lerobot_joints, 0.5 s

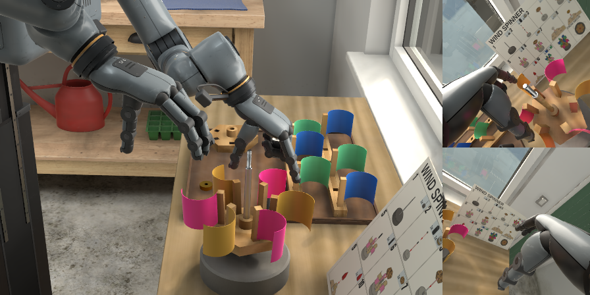R joints 53 124 -59 134 -108 30 -131, 466 -295 379, 22 1 -98, 97 6 22, 96, tips 17 -13 122, 29 106 123, 6 107 125, -18 107 121. L joints 25 13 -50 104 -4 -91 63, 530 -10 205, -1 -1 -100, -100 -9 1, 71, tips 17 13 122, 29 -106 123, 6 -44 75, -13 -40 67. Torso joints 780. Base. Camera 828 -1047 812, -31 83 -47, 93 36 2
{"right_j1.pos": 52.9, "right_j2.pos": 123.5, "right_j3.pos": -58.8, "right_j4.pos": 134.3, "right_j5.pos": -107.9, "right_j6.pos": 29.5, "right_j7.pos": -131.3, "right_grip.pos": 100, "right_thumb_x.pos": 16.9, "right_thumb_y.pos": -12.8, "right_thumb_z.pos": 121.9, "right_index_x.pos": 29.1, "right_index_y.pos": 106.0, "right_index_z.pos": 123.5, "right_middle_x.pos": 5.6, "right_middle_y.pos": 107.0, "right_middle_z.pos": 124.6, "right_ring_x.pos": -18.0, "right_ring_y.pos": 106.8, "right_ring_z.pos": 121.1, "left_j1.pos": 25.4, "left_j2.pos": 13.3, "left_j3.pos": -49.9, "left_j4.pos": 104.0, "left_j5.pos": -4.0, "left_j6.pos": -90.9, "left_j7.pos": 62.8, "left_grip.pos": 74, "left_thumb_x.pos": 16.7, "left_thumb_y.pos": 12.6, "left_thumb_z.pos": 121.6, "left_index_x.pos": 29.0, "left_index_y.pos": -105.7, "left_index_z.pos": 123.4, "left_middle_x.pos": 5.6, "left_middle_y.pos": -43.8, "left_middle_z.pos": 74.7, "left_ring_x.pos": -13.1, "left_ring_y.pos": -40.3, "left_ring_z.pos": 66.7, "t1.pos": 779.9, "forward.pos": 0.0, "left.pos": 0.0, "turn_left.pos": 0.0}

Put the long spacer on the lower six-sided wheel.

{"right_j1.pos": 53.0, "right_j2.pos": 123.4, "right_j3.pos": -58.7, "right_j4.pos": 134.4, "right_j5.pos": -108.1, "right_j6.pos": 29.8, "right_j7.pos": -131.1, "right_grip.pos": 100, "right_thumb_x.pos": 16.8, "right_thumb_y.pos": -12.7, "right_thumb_z.pos": 121.9, "right_index_x.pos": 29.1, "right_index_y.pos": 105.9, "right_index_z.pos": 123.5, "right_middle_x.pos": 5.6, "right_middle_y.pos": 107.0, "right_middle_z.pos": 124.6, "right_ring_x.pos": -18.0, "right_ring_y.pos": 106.8, "right_ring_z.pos": 121.1, "left_j1.pos": 22.6, "left_j2.pos": 18.4, "left_j3.pos": -43.9, "left_j4.pos": 109.4, "left_j5.pos": 3.1, "left_j6.pos": -85.8, "left_j7.pos": 56.0, "left_grip.pos": 53, "left_thumb_x.pos": 16.7, "left_thumb_y.pos": -2.9, "left_thumb_z.pos": 122.2, "left_index_x.pos": 27.5, "left_index_y.pos": -91.5, "left_index_z.pos": 124.2, "left_middle_x.pos": 5.6, "left_middle_y.pos": -43.8, "left_middle_z.pos": 74.8, "left_ring_x.pos": -13.1, "left_ring_y.pos": -40.3, "left_ring_z.pos": 66.8, "t1.pos": 779.8, "forward.pos": -0.1, "left.pos": 0.1, "turn_left.pos": 0.0}
